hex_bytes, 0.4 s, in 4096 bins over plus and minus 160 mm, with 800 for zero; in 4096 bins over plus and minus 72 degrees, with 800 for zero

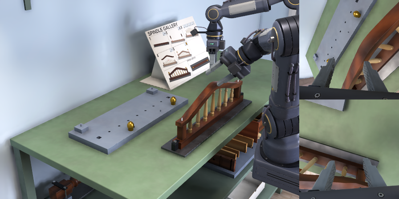R 264 555 1544, 0 99 -13, 28 13 95, 50. L 231 509 1306, -66 68 31, 71 70 -1, 51. Base. Camera 725, 0 42 91, 100 1 0

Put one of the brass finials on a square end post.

92D76F8B681E8B670D8CC76271899085977B659897800800800
